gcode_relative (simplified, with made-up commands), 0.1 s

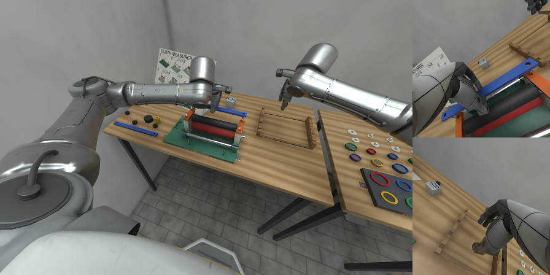R 758 -97 183, 0 0 -100, 100 0 0, 50, tips 13 18 134, 25 84 135, 6 84 135, -11 84 131. L 649 180 154, 2 0 -100, -100 -2 -2, 7, tips 17 -35 122, 19 -68 123, 7 -48 68, -11 -47 60. Base. Camera 131 29 542, 63 24 -73, 35 -94 0

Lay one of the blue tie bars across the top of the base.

T2 G91 G1 X0.1 Y0.1 Z-2.6 A0.0 B0.0 C0.0 S0.0
